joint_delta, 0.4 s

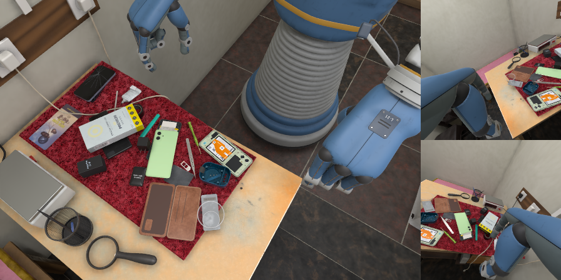R joints 141 -12 -5 112 9 6 21, 712 -261 950, 1 9 -100, 93 -36 -2, 57, tips 27 16 198, 27 128 200, 11 70 120, -18 65 107. L joints 135 8 6 94 -5 -4 -1, 806 247 977, 0 -11 -99, -100 5 0, 52, tips 27 -17 198, 27 -120 200, 10 -70 119, -19 -64 107. Torso joints 262. Camera 1147 191 1561, -39 -27 -88, -55 83 -1

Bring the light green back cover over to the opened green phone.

R460397460416600437582493t500509500i500493500m500500498r500500498 L492571546496480482468484t500488500i500505500m500500501r500500499
